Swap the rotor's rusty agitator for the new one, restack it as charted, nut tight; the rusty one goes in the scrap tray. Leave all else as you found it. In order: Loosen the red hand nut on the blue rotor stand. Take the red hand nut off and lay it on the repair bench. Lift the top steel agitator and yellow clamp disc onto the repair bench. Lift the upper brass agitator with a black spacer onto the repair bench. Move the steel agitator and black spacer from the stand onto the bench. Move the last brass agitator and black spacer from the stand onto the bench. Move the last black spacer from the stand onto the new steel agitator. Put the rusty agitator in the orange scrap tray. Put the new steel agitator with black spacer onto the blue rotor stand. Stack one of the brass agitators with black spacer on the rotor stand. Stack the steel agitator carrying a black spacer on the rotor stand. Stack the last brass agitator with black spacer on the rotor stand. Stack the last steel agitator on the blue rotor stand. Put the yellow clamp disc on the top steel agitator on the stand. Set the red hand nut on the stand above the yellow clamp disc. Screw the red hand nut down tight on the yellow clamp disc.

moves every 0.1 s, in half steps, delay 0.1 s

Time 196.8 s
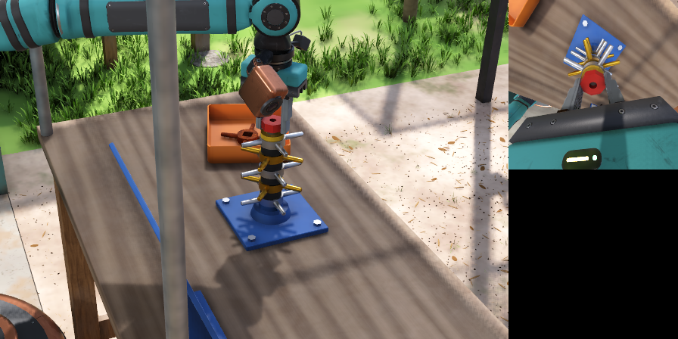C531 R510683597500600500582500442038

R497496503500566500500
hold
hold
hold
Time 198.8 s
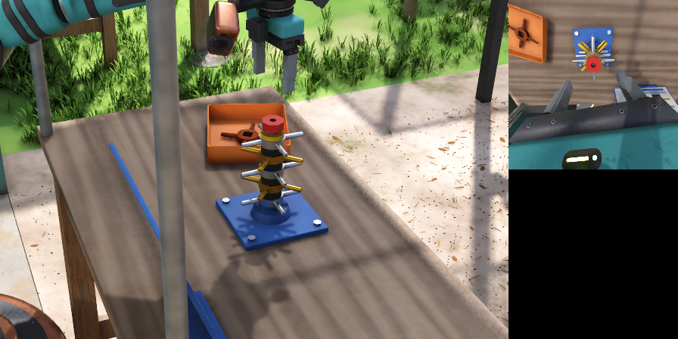C531 R510659597500600500555500417080

hold
hold
hold
hold
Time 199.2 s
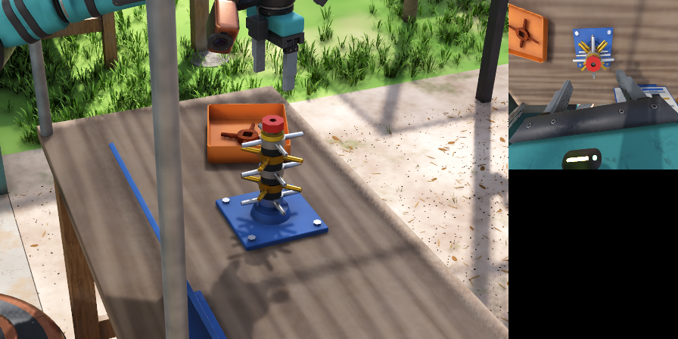C531 R510658597500600500555500417080

hold
hold
hold
hold
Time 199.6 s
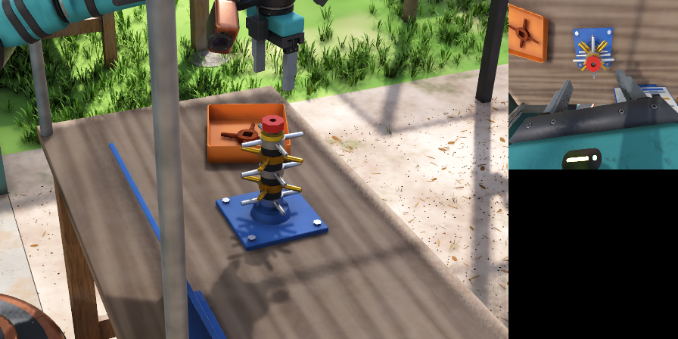C531 R510658597500600500555500417080

done
